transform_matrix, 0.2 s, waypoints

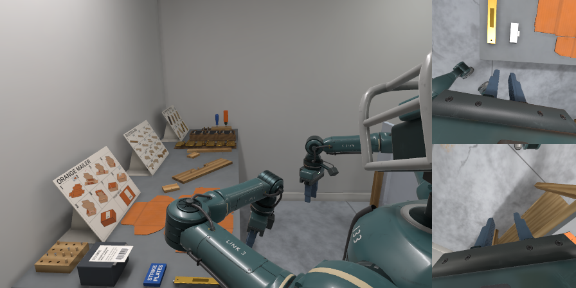R 471 -350 148, 0 -1 -100, -15 99 0, 41. L 445 4 126, 21 16 -97, 63 -78 1, 20. Base. Camera -52 500 656, 76 -58 -29, -61 -79 -3
right matrix: -0.988 -0.153 -0.003 0.471 -0.153 0.988 -0.005 -0.350 0.004 -0.005 -1.000 0.148; gripper: 0.041
left matrix: 0.749 0.629 0.207 0.445 0.608 -0.777 0.160 0.004 0.261 0.006 -0.965 0.126; gripper: 0.020
base: 0.000 0.000 0.000

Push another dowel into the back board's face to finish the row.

right matrix: -0.988 -0.153 -0.003 0.471 -0.153 0.988 -0.006 -0.350 0.004 -0.005 -1.000 0.149
left matrix: 0.749 0.629 0.207 0.445 0.609 -0.777 0.160 0.005 0.261 0.006 -0.965 0.126
base: -0.013 0.017 -0.010
